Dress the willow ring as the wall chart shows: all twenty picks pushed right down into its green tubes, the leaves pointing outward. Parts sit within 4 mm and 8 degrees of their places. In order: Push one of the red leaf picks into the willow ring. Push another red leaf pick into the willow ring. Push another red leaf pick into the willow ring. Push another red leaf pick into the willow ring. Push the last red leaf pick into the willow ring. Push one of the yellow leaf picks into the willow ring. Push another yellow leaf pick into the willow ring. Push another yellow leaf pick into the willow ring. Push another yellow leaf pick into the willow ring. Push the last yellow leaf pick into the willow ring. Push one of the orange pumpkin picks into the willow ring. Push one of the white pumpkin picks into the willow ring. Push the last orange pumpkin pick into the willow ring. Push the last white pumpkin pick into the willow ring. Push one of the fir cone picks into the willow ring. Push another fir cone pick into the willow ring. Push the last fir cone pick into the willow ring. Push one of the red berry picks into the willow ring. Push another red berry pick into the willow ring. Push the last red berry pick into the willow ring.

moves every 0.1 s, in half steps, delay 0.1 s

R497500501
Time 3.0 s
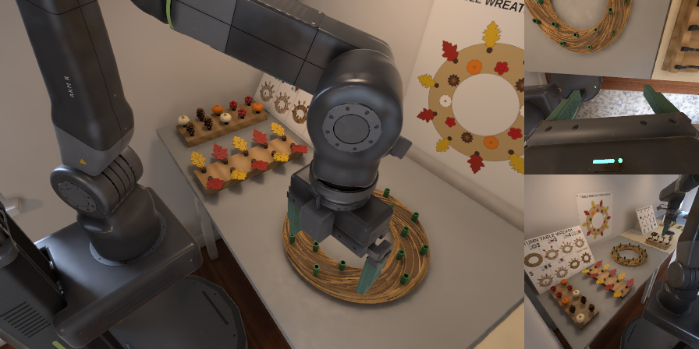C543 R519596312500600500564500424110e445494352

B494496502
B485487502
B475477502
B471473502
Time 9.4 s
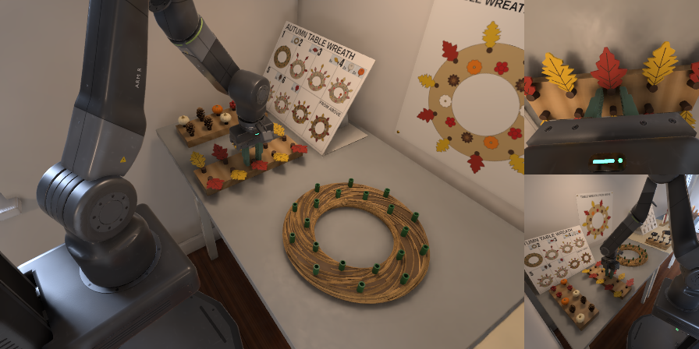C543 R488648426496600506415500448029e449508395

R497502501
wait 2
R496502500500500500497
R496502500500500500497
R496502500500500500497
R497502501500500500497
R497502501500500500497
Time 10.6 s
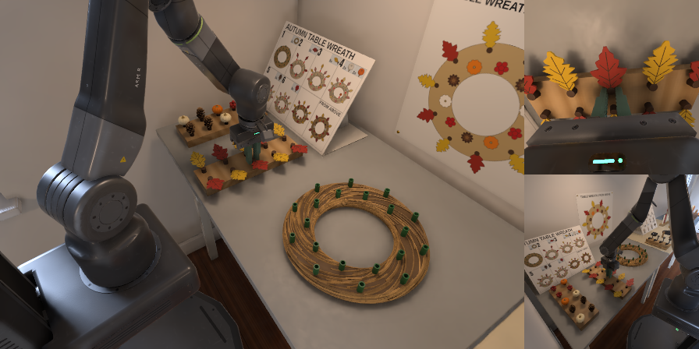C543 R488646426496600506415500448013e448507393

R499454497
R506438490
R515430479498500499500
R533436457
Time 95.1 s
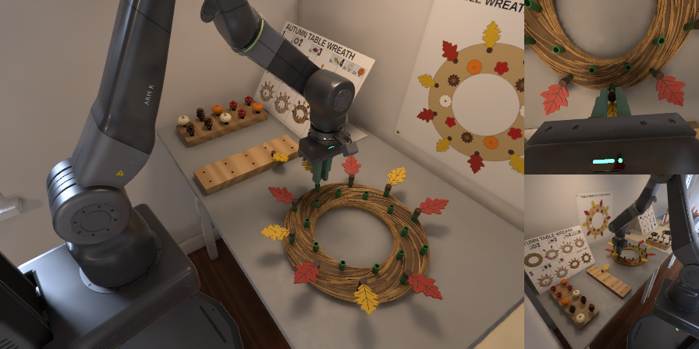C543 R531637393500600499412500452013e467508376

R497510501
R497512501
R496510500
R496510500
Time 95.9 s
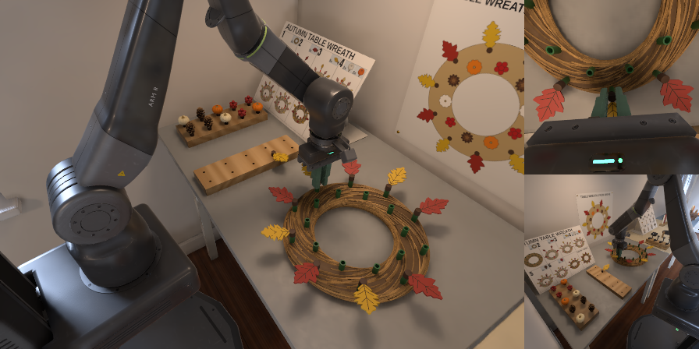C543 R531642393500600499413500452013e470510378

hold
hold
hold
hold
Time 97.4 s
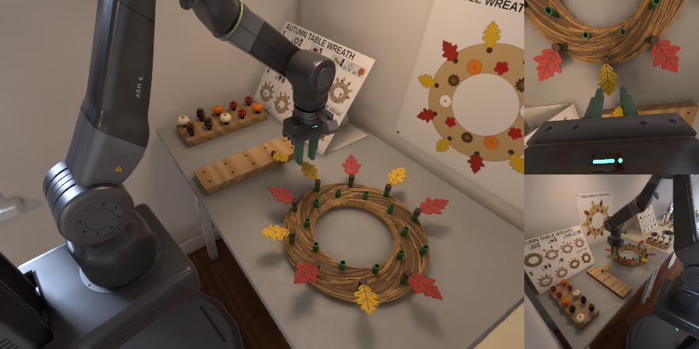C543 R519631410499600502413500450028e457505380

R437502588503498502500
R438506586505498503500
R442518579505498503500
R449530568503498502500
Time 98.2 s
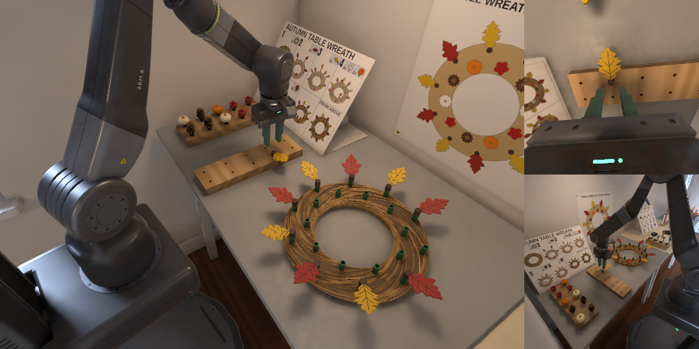C543 R503638434497600505414500449028e452508393

hold
hold
R495516501
R493532503
R493542503
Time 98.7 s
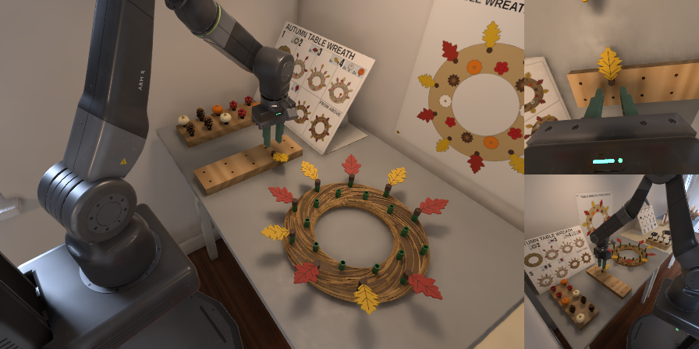C543 R502640434497600506414500449028e453510395

R493540503
R495530501
R497518501
R497508501
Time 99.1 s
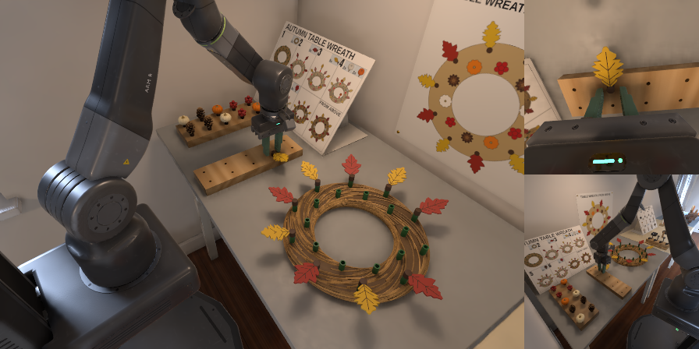C543 R502647434497600506414500449028e456513398

hold
hold
R497502501500500500482
hold
hold
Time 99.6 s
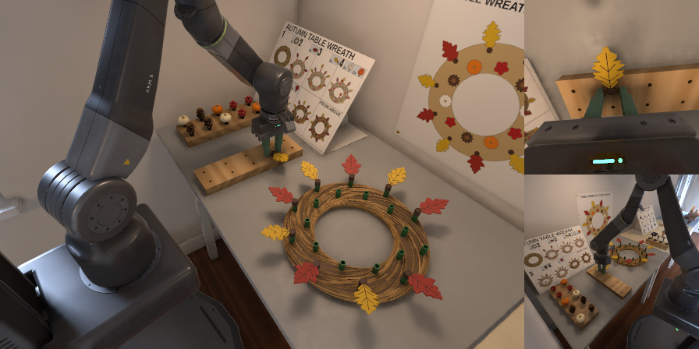C543 R502648434496600506414500449028e456513398

R496500500
hold
hold
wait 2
R497490501
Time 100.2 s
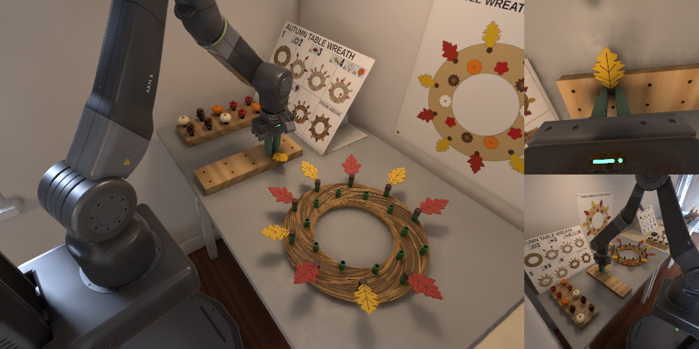C543 R502648434496600506414500449013e456513398

R498478499
R498464499
R499454497
R505440491500496500500
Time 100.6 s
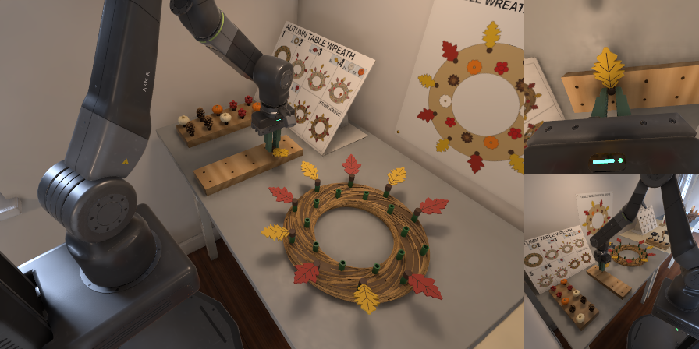C543 R502640434497600506414500449013e453509394

R514432481498494499500
R532436459498490499500
R548450440498486499500
R561472427498486499500
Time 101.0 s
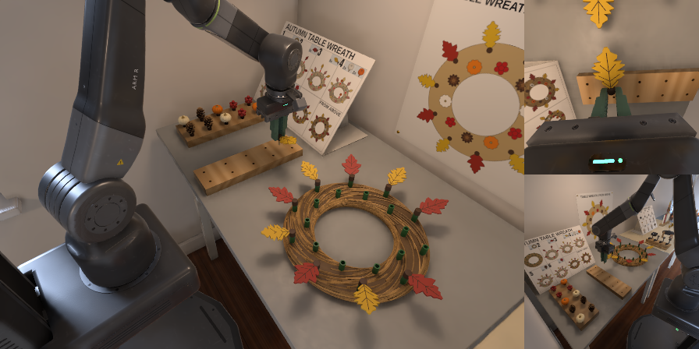C543 R510627426496600505418500442013e451504384

R566490423498486499500
R567500421497486498500
R568502420498486496500
R566500419498486496500
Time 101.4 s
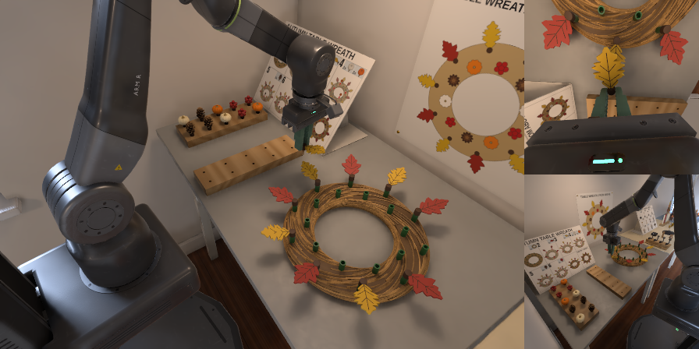C543 R525626409497600504425500434013e459504378

R568500420498486496500
R568500420497484498500
R568502420498484499500
R568500420498486499500
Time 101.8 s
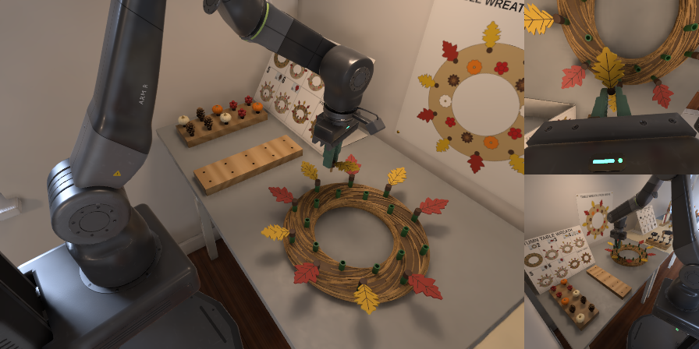C543 R540626391497600503433500426013e467507371

R568500420498486496500
R567500421498486496500
R567500421499486497500
R568502420498486499500
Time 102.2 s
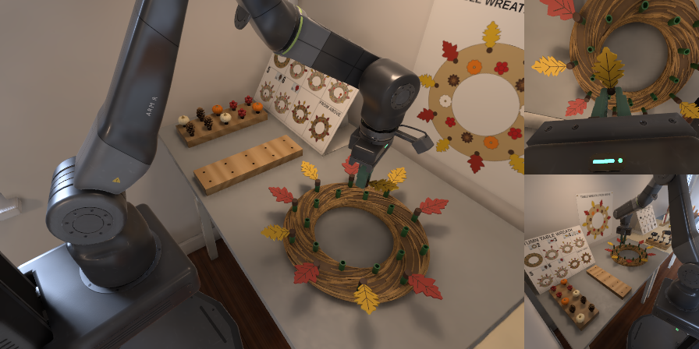C543 R556626374498600502441501419013e477511365

R568502420497486498500
R567502421498484496500
R564506422499484497500
R558522428499486497500
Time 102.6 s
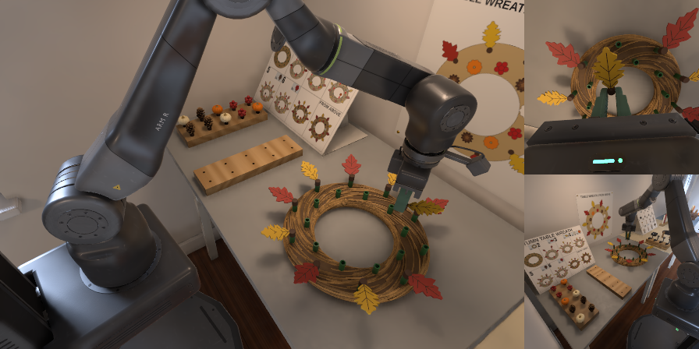C543 R573627355499600501452501412013e487517358

R551536440499488497500
R532538463
R512532484498498499500
R499518497
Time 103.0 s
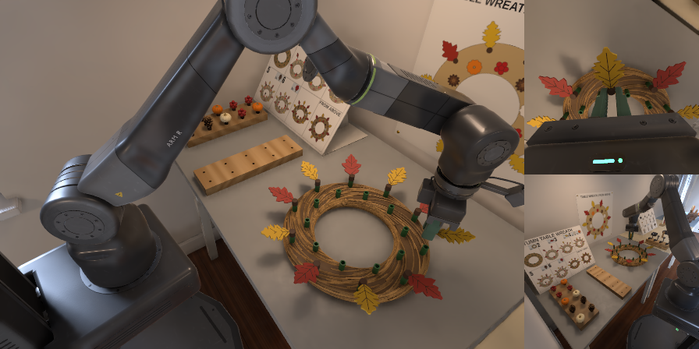C543 R579634348500600500456500410013e495525354

hold
hold
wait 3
R497504501
R497508501
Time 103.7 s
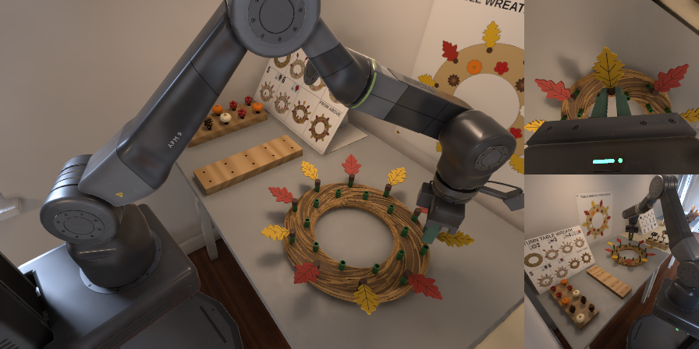C543 R579635348500600500456500410013e496525355

R497510501
R496510502
R496510502
R497510501
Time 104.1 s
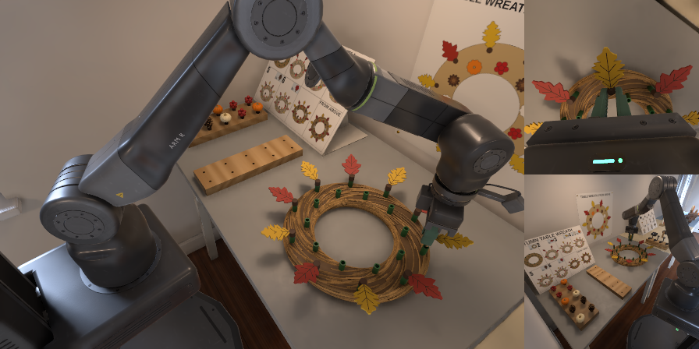C543 R579637348500600500456500410013e497526355

R497510501
R496510500
R497510501
R497510501
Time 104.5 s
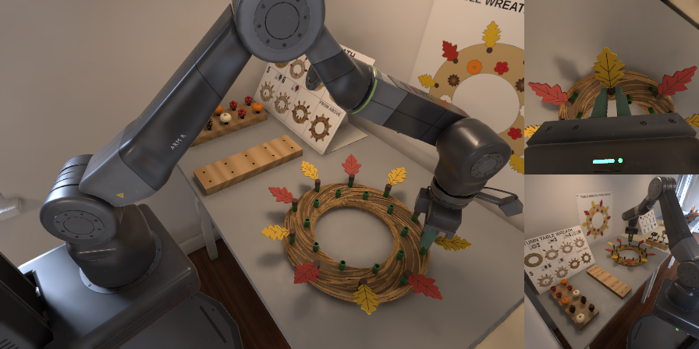C543 R579639348500600500456500410013e497527355

R497510501
R497510501
R497510501
R497510501501500498515
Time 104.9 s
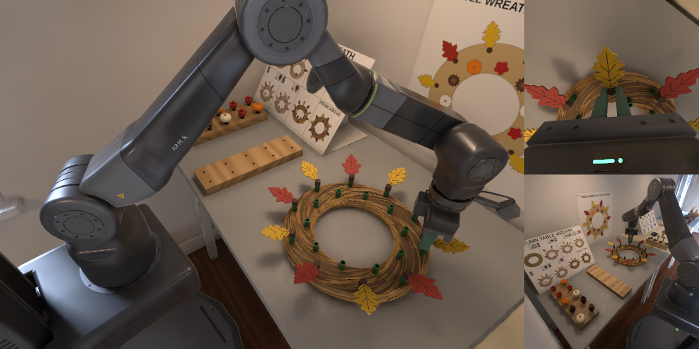C543 R579641348500600500456500410013e498528355

hold
hold
hold
hold
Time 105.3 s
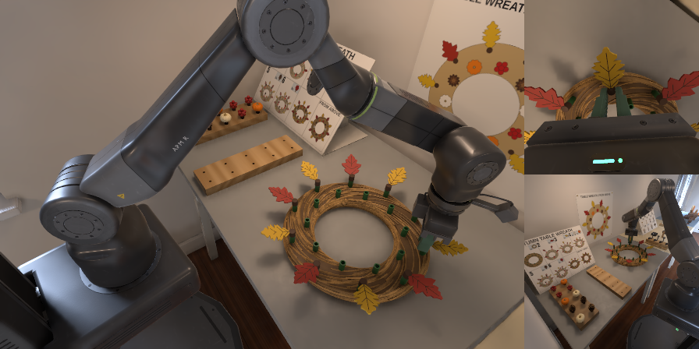C543 R579642348500600501456501410017e498528355

hold
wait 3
R496482500
R495462501
R488442509498498499500
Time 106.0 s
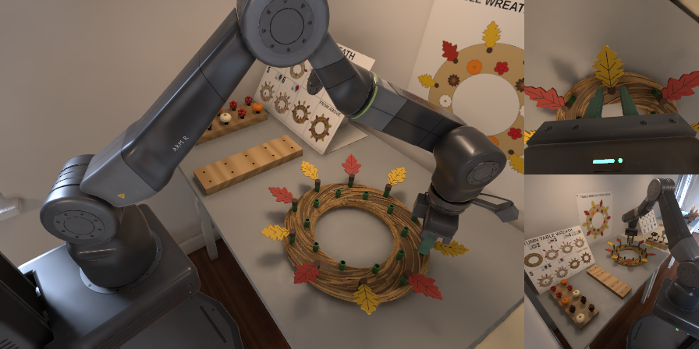C543 R579639348500600501456501410028e497526355

R476434523500496500521
R460438546500490500500
R443452566500486500500
R431472578498484499500
